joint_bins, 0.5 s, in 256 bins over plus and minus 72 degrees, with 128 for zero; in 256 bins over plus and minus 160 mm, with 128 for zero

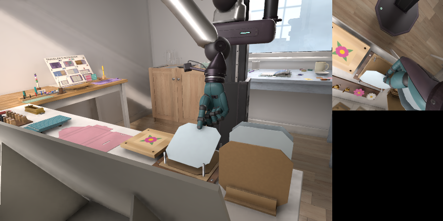R joints 33 77 37 123 39 -44 127, 443 17 93, 83 -10 -54, -53 16 -83, 0, tips 15 42 125, 16 53 126, 6 44 65, -10 42 58, -21 41 52. Torso joints 857. Base. Camera 974 199 331, -83 -46 -31, -46 88 -6

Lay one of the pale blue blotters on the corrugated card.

128 140 124 122 118 125 131 0 128 128 128 128 128 128 128 128 128 128 128 128 128 128 128 128 128 128 128
